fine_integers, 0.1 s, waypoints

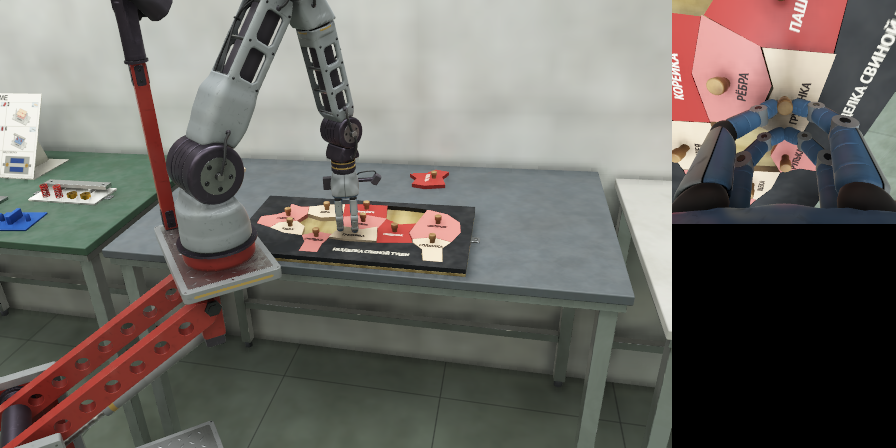R 612 70 46, 0 -1 -100, -41 -91 1, 11, tips 19 -12 146, 18 15 146, -18 5 145, -18 -5 145. Base. Camera 54 -1172 739, 35 82 -45, 91 -42 -6
61182,6983,4585,30594,-6625,14,1115,1862,-1220,14598,1842,1495,14618,-1843,493,14498,-1842,-477,14500,0,0,0

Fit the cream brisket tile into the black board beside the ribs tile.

61182,6983,4084,30590,-6628,19,0,1862,834,13548,1842,-1680,12889,-1842,-2195,12715,-1842,2217,12806,42,-6,-7
